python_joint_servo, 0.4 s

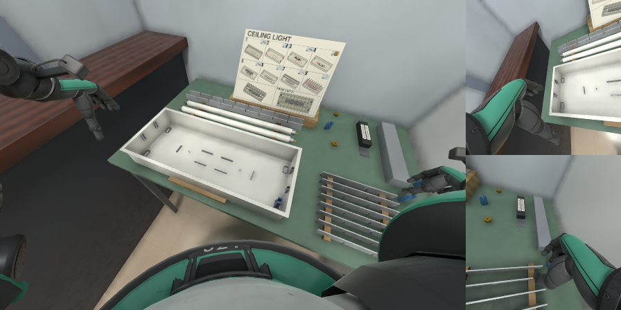R joints 0 133 -71 121 139 19 26, 229 -587 114, 19 18 -97, 54 -84 -5, 24, tips 15 20 124, 15 74 125, 6 44 74, -10 40 66, -21 39 59. L joints 27 39 -1 124 39 -104 23, 461 284 272, 0 0 -100, -100 0 0, 96, tips 15 12 123, 21 -106 124, 4 -106 125, -13 -107 122, -28 -104 102. Torso joints 331. Base. Head -7 51. Camera 95 -10 558, 58 -8 -81, -13 -99 1
right.servo_j([-0.001, 2.321, -1.240, 2.105, 2.421, 0.338, 0.452])
right.gripper.move(0.024)
right.move_thumb(0.015, 0.020, 0.124)
right.move_index(0.015, 0.074, 0.125)
right.move_middle(0.006, 0.044, 0.074)
right.move_ring(-0.010, 0.040, 0.066)
right.move_little(-0.021, 0.039, 0.059)
left.servo_j([0.472, 0.689, -0.021, 2.170, 0.685, -1.807, 0.393])
left.gripper.move(0.096)
left.move_thumb(0.015, 0.012, 0.123)
left.move_index(0.021, -0.106, 0.124)
left.move_middle(0.004, -0.106, 0.125)
left.move_ring(-0.013, -0.107, 0.122)
left.move_little(-0.028, -0.104, 0.102)
torso.move(0.331)
base.move(0.000, 0.000, 0.000)
head.move(-0.130, 0.896)

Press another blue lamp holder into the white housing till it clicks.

right.servo_j([-0.176, 2.279, -1.231, 2.033, 2.772, 0.479, 0.545])
right.move_index(0.015, 0.074, 0.126)
right.move_middle(0.006, 0.043, 0.074)
left.servo_j([0.472, 0.689, -0.021, 2.169, 0.686, -1.806, 0.392])
base.move(0.000, 0.000, 0.001)
